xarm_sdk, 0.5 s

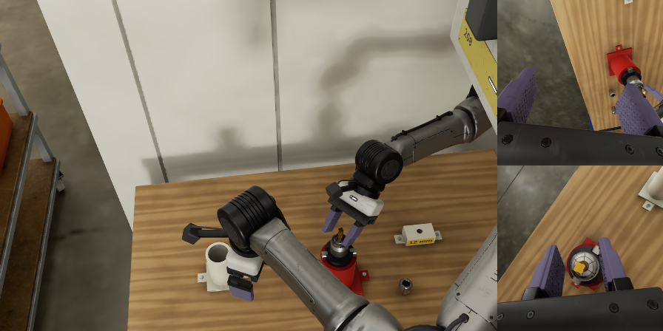R 314 54 211, 52 48 -70, 68 -74 0, 42. L 500 198 361, 2 -7 -100, -42 -90 5, 94. Base. Camera 485 709 1262, 0 -64 -77, -99 8 -7
right.set_servo_cartesian([314.4, 53.9, 211.1, -179.7, -45.3, 42.4])
right.set_gripper_position(381)
left.set_servo_cartesian([499.9, 197.6, 361.4, 177.2, -2.8, -25.0])
left.set_gripper_position(850)
base.move(0.0, 0.0, 0.0)

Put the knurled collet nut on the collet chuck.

right.set_servo_cartesian([314.4, 53.9, 212.6, -179.7, -45.3, 42.4])
right.set_gripper_position(656)
base.move(0.1, 0.0, 0.0)
